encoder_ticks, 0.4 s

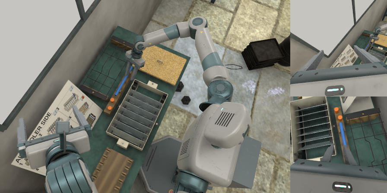R joints 71 64 -91 99 -78 57 -41, 565 -333 140, 4 44 -90, 93 -35 -13, 39. L joints -10 139 49 94 -42 56 -10, 576 197 847, 66 -44 -61, -69 -68 -25, 128. Torso joints 922. Base. Camera 308 267 1460, 8 -36 -93, -92 -39 7
2853,2780,1015,3174,1157,2699,1579,39,1929,3632,2608,3120,1564,2688,1931,128,922,0,0,2048

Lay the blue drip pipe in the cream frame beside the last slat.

2869,2712,1013,3104,1110,2757,1415,39,1930,3632,2608,3121,1565,2688,1931,128,922,0,0,2048
